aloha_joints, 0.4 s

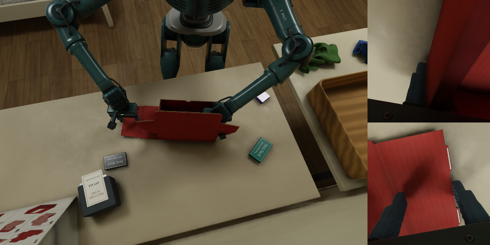R joints 86 46 -113 89 -90 62 -139, 482 -255 27, 0 5 -100, 3 -100 -5, 62. L joints 87 22 -118 78 -69 73 -130, 430 116 22, -35 -1 -94, 2 -100 0, 9. Torso joints 393. Base. Camera 832 0 896, -38 -2 -92, -8 100 1
[1.511, 0.375, -2.058, 1.362, -1.199, 1.274, -2.265, 0.09, 1.504, 0.804, -1.971, 1.559, -1.576, 1.089, -2.419, 0.56, 0.393, 0.000, 0.000, 0.000]

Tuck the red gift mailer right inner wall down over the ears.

[1.458, 0.339, -2.053, 1.260, -1.146, 1.333, -2.344, 0.06, 1.578, 0.774, -1.925, 1.624, -1.535, 1.175, -2.345, 0.55, 0.391, 0.000, 0.000, 0.000]
